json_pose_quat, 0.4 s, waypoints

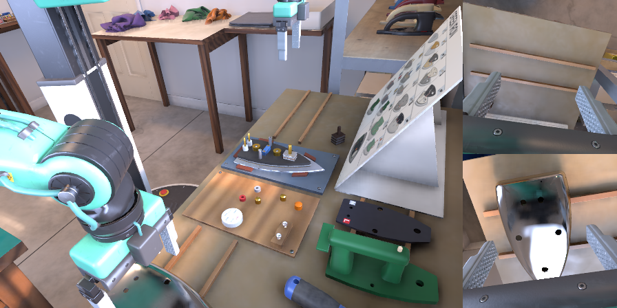R 326 -581 875, 0 0 -100, 32 95 0, 109. L 515 43 987, -1 0 -100, 33 94 0, 91. Base. Camera 527 -794 1254, -20 79 -58, 98 17 -11
{"right": {"position": [0.326, -0.581, 0.875], "rotation": [0.001, -0.164, -0.986, 0.000], "gripper": 0.109}, "left": {"position": [0.515, 0.043, 0.987], "rotation": [0.005, -0.166, -0.986, -0.001], "gripper": 0.091}, "base": [0.000, 0.000, 0.000]}

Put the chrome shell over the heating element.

{"right": {"position": [0.325, -0.584, 0.821], "rotation": [0.002, -0.173, -0.985, 0.003]}}
